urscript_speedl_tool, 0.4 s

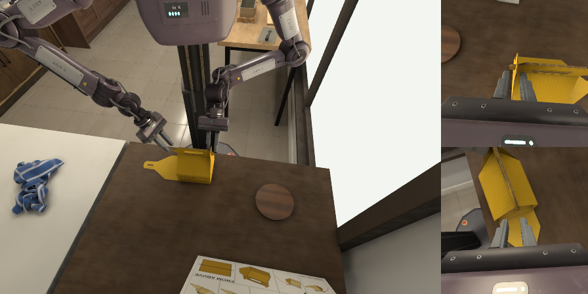R -208 693 498, 49 84 -23, -39 -2 -92, 21. L -37 691 485, -8 74 -67, -99 0 12, 18. Base. Camera 833, 0 82 58, 100 1 0

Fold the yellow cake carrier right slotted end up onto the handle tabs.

speedl(in_tool([-0.090, -0.016, -0.005, -0.38, 0.10, 0.53]), a=5) # right
rq_move(214) # right
speedl(in_tool([-0.001, -0.001, 0.002, 0.00, 0.00, 0.00]), a=5) # left
rq_move(214) # left
set_base([0.000, 0.000, 0.000])
